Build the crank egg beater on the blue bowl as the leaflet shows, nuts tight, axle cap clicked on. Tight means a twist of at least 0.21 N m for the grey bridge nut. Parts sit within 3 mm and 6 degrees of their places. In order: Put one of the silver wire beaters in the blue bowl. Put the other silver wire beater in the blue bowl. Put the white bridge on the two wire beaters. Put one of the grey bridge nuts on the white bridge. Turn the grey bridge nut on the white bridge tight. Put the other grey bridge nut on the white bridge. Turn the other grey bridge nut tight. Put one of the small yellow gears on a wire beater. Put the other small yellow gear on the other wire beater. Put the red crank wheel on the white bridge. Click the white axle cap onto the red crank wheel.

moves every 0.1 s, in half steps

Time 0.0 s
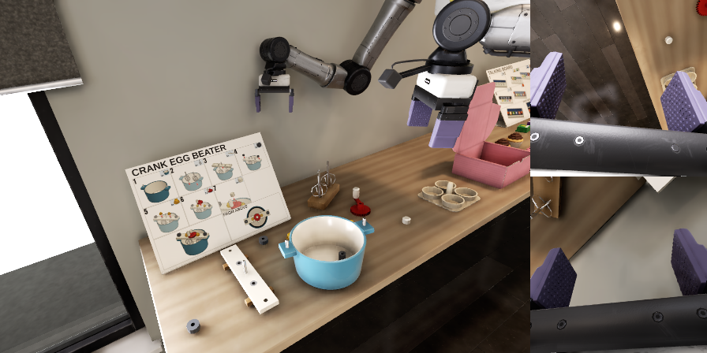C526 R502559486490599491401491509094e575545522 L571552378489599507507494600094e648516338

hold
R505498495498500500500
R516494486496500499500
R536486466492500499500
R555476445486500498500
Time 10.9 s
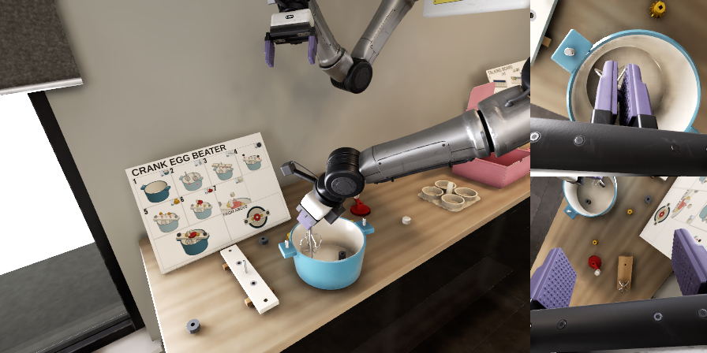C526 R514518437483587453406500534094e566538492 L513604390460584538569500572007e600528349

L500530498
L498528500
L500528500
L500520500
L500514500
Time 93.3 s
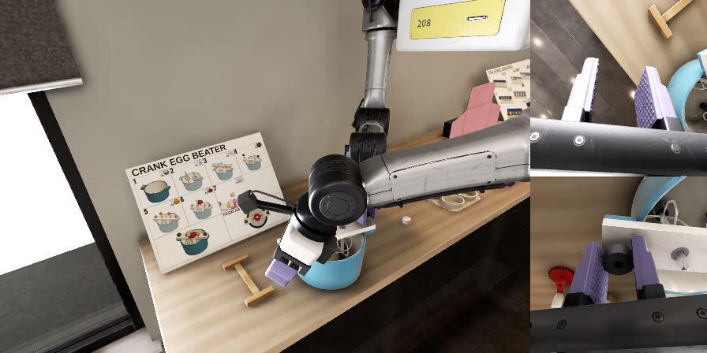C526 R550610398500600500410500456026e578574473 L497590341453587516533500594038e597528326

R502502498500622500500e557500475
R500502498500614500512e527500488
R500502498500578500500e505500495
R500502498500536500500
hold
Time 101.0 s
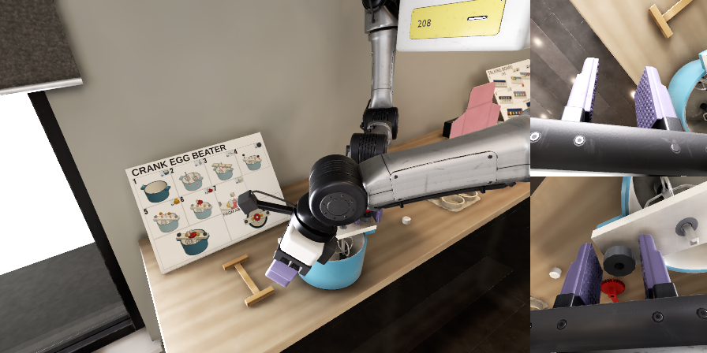C526 R551610397500600500401500490038e584574471 L497590340453587516533500594038e597528326

R498500500498386500500e416498531
R498500500500380500500
R498500502500378500500e410486523
R502500500500380498500
R500500502500380498500
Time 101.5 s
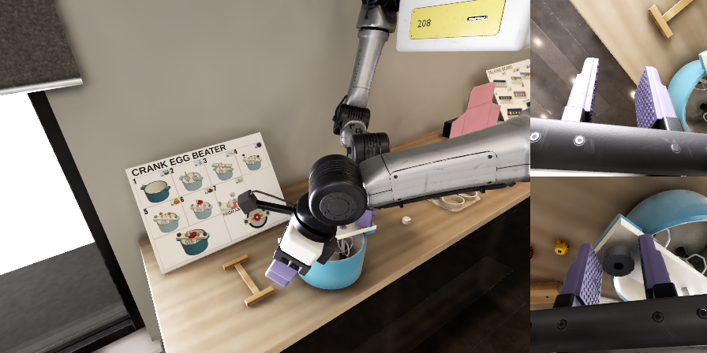C526 R550610397500600500465500406038e563572478 L497590340453587516533500594038e597528326

R500500500500378498500e422474507
R500500500500378500500
R498500500500380500500
R500500500500380498500
R500500500500378498500
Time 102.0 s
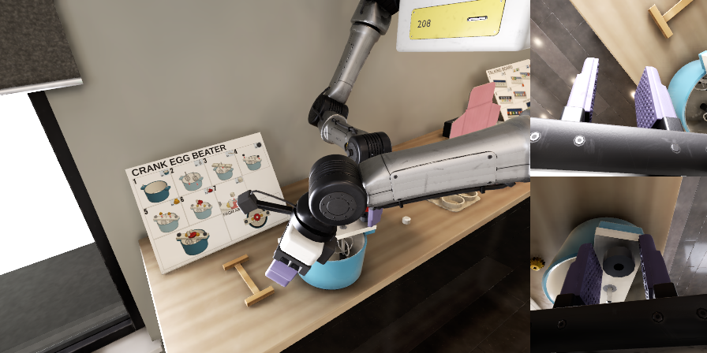C526 R550610397500600500569500427038e544564479 L497590340453587516533500594038e597528326

R500498500500380498500e440458491
R500500500500382500500
R498500500500382500500e460468490
R500500500500382500500
R500498500500380498500
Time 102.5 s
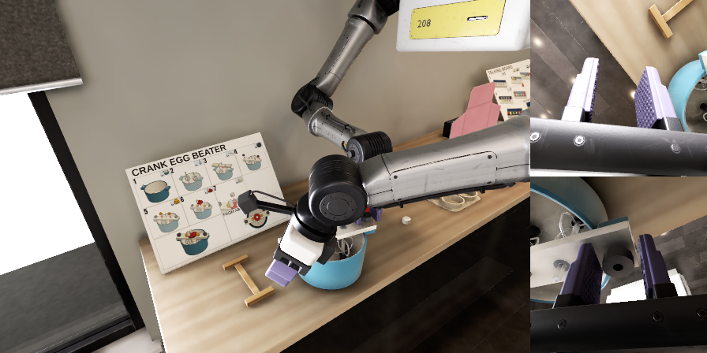C526 R551610397500600500596500528038e532555476 L497590341453587516533500594038e597528326

R500498498500378500500
R498500498500378500500
R502500500500378498500
R500500500500378498500
R500500500500380500500
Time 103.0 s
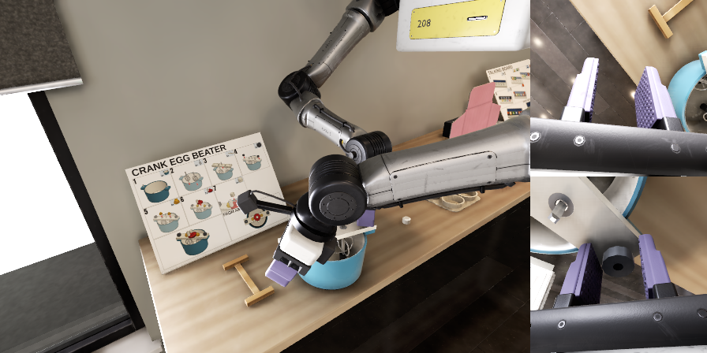C526 R550610397500600500517500599038e522544471 L497590340453587516533500594038e597528326

R500500500500386500462
R500498500500422500500
R500498500500468500500
hold
R500500500
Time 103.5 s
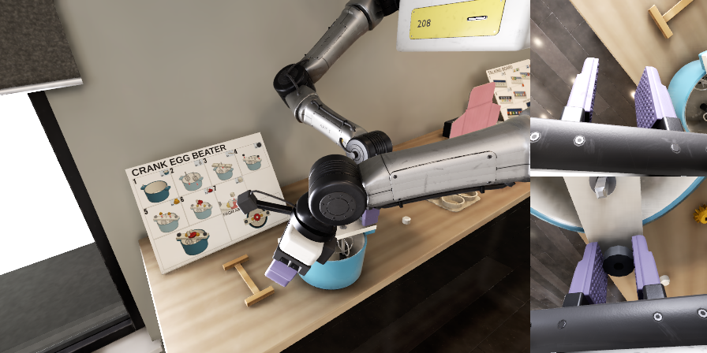C526 R550610397500600500471500596027e519539468 L497590340453587516533500594038e597528326

hold
R500500500500506500500
R500500500500532500500
R500500500500564500500e510518511
R500500500500594500500
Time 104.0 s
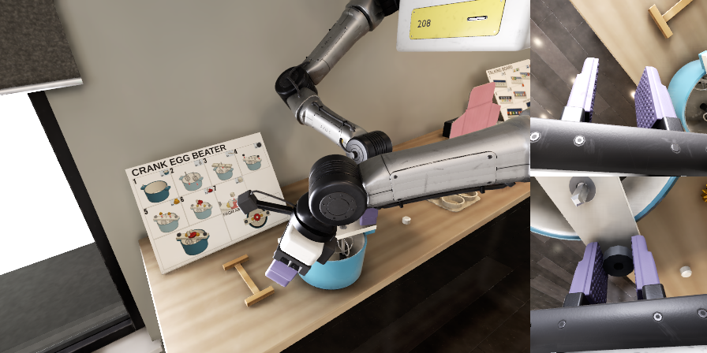C526 R550610397500600500503500600026e520541469 L497590340453587516533500594038e597528326

R500500500500612500500
R500500500500618500500
R500500500500620500500
R500500500500622500500
R500500500500622500500
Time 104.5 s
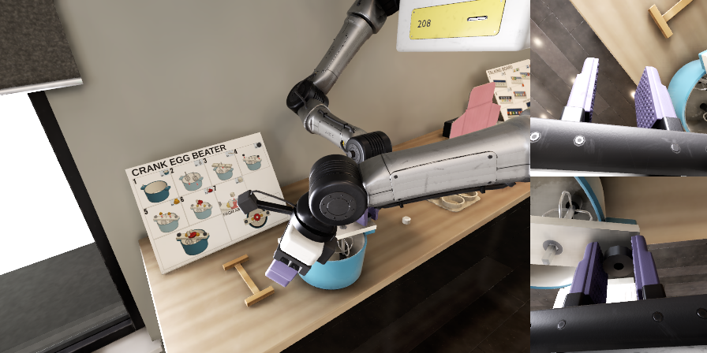C526 R550610397500600500591500542026e528552475 L497590340453587516533500594038e597528326

R500500500500622500500e539536515
R500500500500620500500
R500500500500620500500
R500500500500620500500
R500500500502622500500
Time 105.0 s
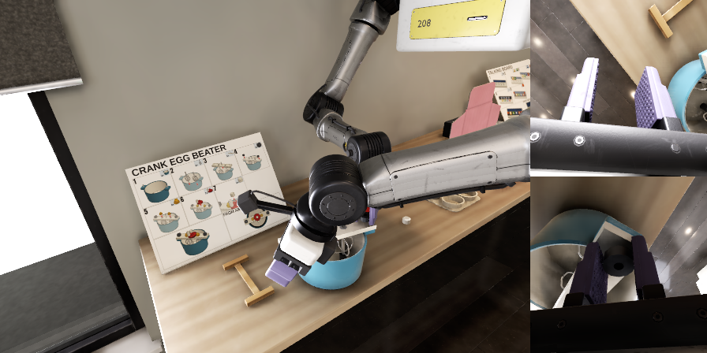C526 R550610397500600500578499438026e540562479 L497590340453587516533500594038e597528326

R500500500502620500500
R500500500500620500500
R500500500500620502500e563528499
R500500500502620500500
R500500500500620500500
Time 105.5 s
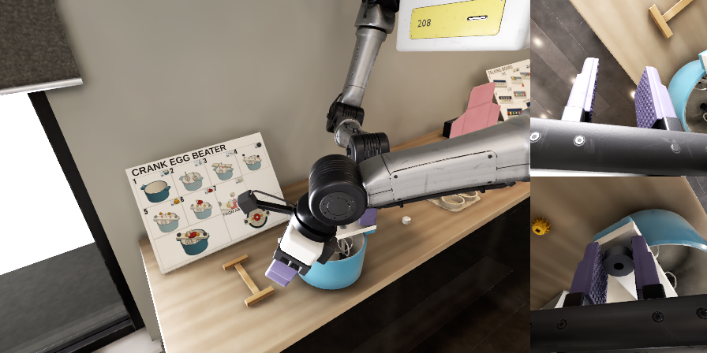C526 R550610397501600500479500402026e558570479 L497590340453587516533500594038e597528326

R500500500500622500500
R500500500500622500500e574518483
R500500500500622500500
R500500500502620500500
R500500500502618500500e575502471
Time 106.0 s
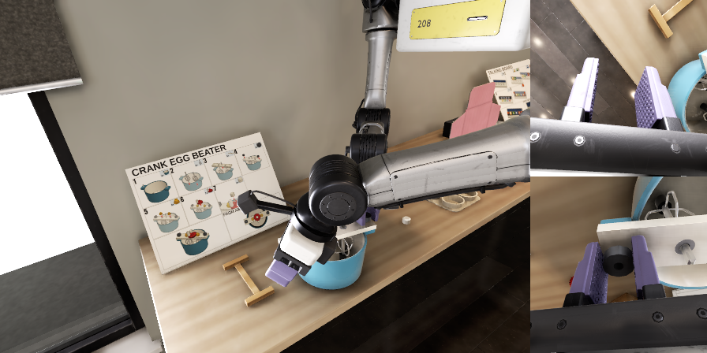C526 R550610397500600500403500475026e579575474 L497590340453587516533500594038e597528326

R500500500500614500511e557498475
R500500500500580500500e528498486
R500500500500538500500
R500500500500512500500e494500501
hold
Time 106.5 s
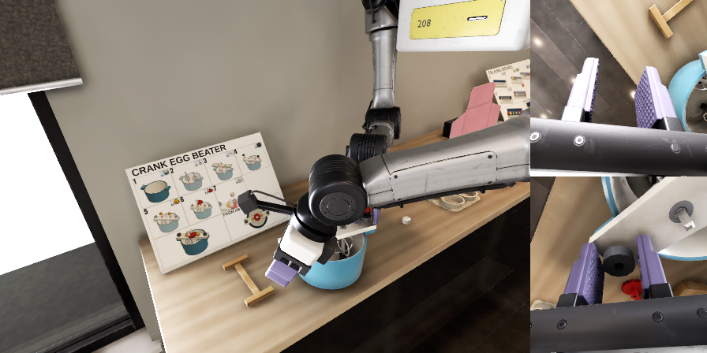C526 R550611398500600500403500524037e586574470 L497590340453587516533500594038e597528326

hold
hold
hold
hold
R500500500500464500500e502500498
R500500500500428500500
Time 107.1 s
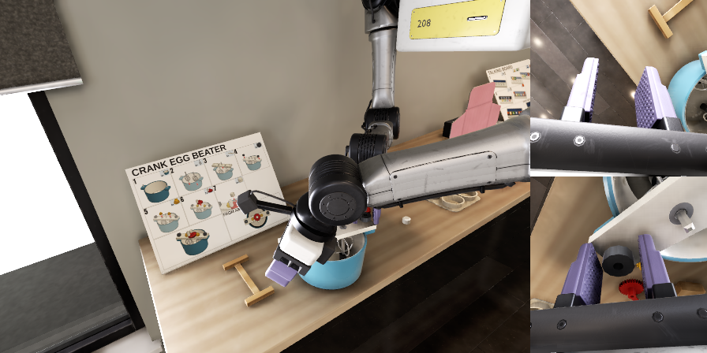C526 R550610397500600500401500515037e585574471 L497590340453587516533500594038e597528326

R500500500500402500500
R496500501500386500500e416498531
R498500500500380500500e405490530
R498500500500378500500
R502500500500378498500
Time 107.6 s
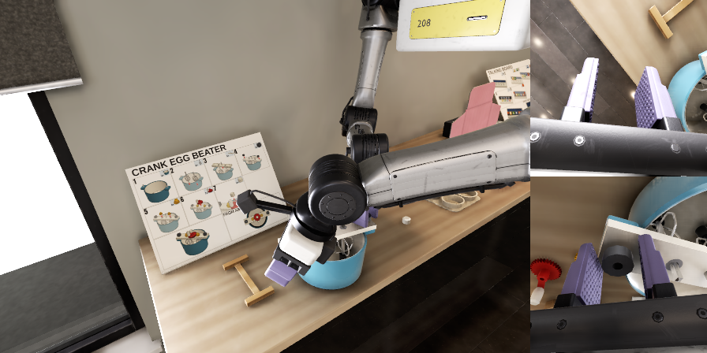C526 R550610397499600500436500423037e567573477 L497590340453586516533500594038e597528326

R502500500500380498500e421478514
R500500500500380498500
R498500500500378498500
R500500500500378498500
R500498500500378498500
